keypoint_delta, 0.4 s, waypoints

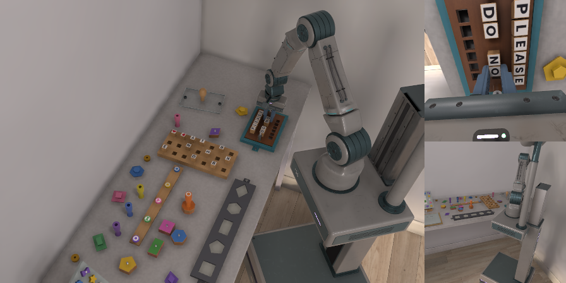R 300 1373 1335, 0 100 0, -93 0 38, 18. Base. Camera 1413, 4 75 66, 100 -5 0

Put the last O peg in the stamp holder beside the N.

R500500500510501496491501503 B500500500
